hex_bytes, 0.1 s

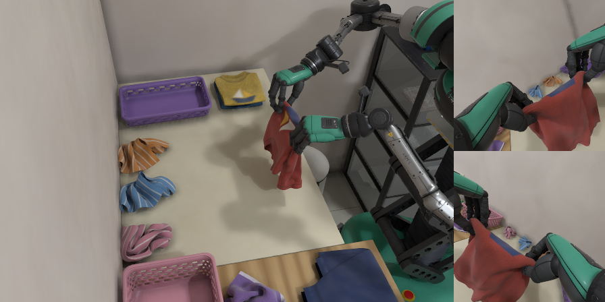R 154 787 991, -30 89 -34, -84 -42 -34, 3, tips 16 34 125, 22 52 126, 4 52 126, -12 47 121, -27 49 110. L 188 782 846, -42 88 21, 90 43 -1, 3, tips 15 -35 125, 22 -53 126, 3 -52 125, -12 -47 122, -27 -49 109. Base. Camera 1772, 0 69 72, 100 0 0

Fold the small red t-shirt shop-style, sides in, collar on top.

8157CA7EE882819828FFF8008008008008008008008008008008008008008008008148317EB78A8187DAFFF800800800800800800800800800800800800800800800800800800
